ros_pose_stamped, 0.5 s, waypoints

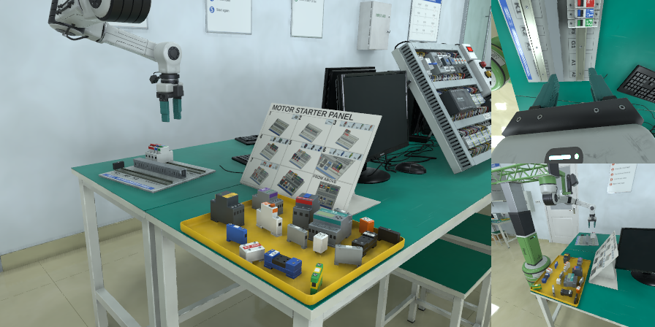R 651 355 209, 1 1 -100, 93 36 1, 57. Base. Camera -68 -880 418, 63 73 -26, 75 -66 0
pose: {position: {x: 0.6508, y: 0.3549, z: 0.2094}, orientation: {x: -0.564, y: -0.825, z: -0.007, w: 0.000}}
gripper: {position: 0.0572}
base: {forward: 0.0000, left: 0.0000, turn_left: 0.000}

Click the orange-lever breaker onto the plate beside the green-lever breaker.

pose: {position: {x: 0.6222, y: 0.1568, z: 0.1888}, orientation: {x: -0.408, y: -0.913, z: 0.001, w: 0.002}}
